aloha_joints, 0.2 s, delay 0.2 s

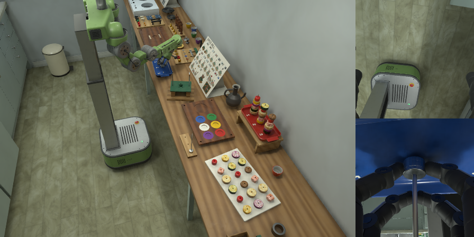R joints -32 26 51 14 95 -159 -153, 408 118 884, -56 9 -82, -15 -99 0, 19, tips 18 -17 146, 18 17 146, -18 7 142, -18 -6 142. L joints 89 27 54 26 129 136 -134, 95 750 933, 0 0 -100, 100 10 0, 126, tips 18 74 147, 18 -74 147, -18 -74 147, -18 74 147. Torso joints 688. Base. Camera 4 -1731 2141, 20 67 -71, 96 -29 0
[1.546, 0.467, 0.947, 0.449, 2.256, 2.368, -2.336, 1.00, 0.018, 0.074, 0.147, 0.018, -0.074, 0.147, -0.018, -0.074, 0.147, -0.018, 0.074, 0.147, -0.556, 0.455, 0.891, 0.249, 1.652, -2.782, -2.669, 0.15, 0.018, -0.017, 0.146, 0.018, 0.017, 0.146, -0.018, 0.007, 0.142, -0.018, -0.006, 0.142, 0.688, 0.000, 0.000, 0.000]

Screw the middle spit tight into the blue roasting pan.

[1.546, 0.465, 0.950, 0.450, 2.255, 2.369, -2.338, 1.00, 0.018, 0.074, 0.147, 0.018, -0.074, 0.147, -0.018, -0.074, 0.147, -0.018, 0.074, 0.147, -0.509, 0.281, 1.021, 0.352, 1.619, -2.629, -2.541, 0.03, 0.019, -0.007, 0.142, 0.018, 0.001, 0.140, -0.018, 0.003, 0.140, -0.018, -0.002, 0.140, 0.688, 0.000, 0.000, 0.000]
